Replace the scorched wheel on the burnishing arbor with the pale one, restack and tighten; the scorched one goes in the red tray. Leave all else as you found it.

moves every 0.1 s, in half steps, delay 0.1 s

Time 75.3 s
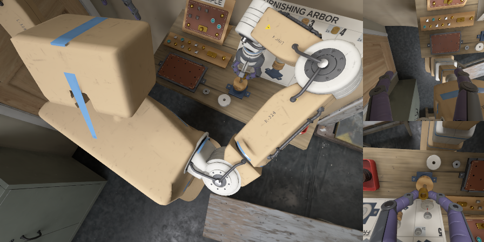C572 R537674344499600499412500548016t500483646i500516646e555587294 L432623386500600500584500447126t500575646i500426647e384560358

hold
hold
hold
R499504497
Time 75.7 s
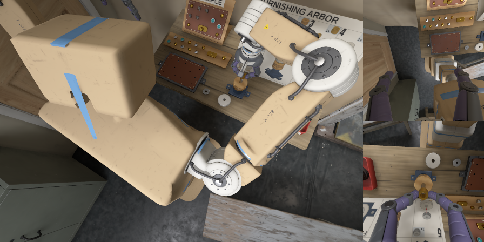C572 R537675345500600500412500548016t500483646i500516646e555588296 L432623386500600500585500447126t500575646i500426647e384560358

R499510497
R501514498
R501516498
R499518497
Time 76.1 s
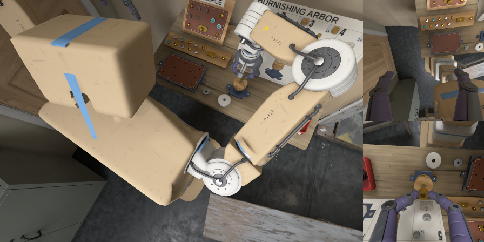C572 R537678345500600500412500548016t500483646i500516646e555589296 L432623386500600500585500447126t500575646i500426647e384560358

R499520497
R499526497
R499528497
R499522497
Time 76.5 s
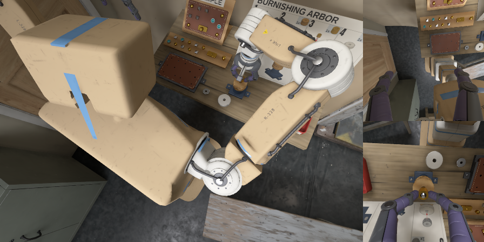C572 R537683345500600500412500548016t500483646i500516646e556592298 L432623386500600500585500447126t500575646i500426647e384560358

R499514497
R499506497
hold
hold
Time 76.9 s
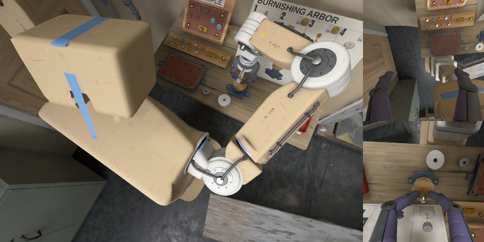C572 R537687345500600500412500548016t500483646i500516646e557595299 L432623386500600500585500447126t500575646i500426647e384560358

hold
Rt500505498i500492497
Rt500499500i500499500
Rt500498500i500502500
Rt500496500i500504500
Rt500494500i500507500
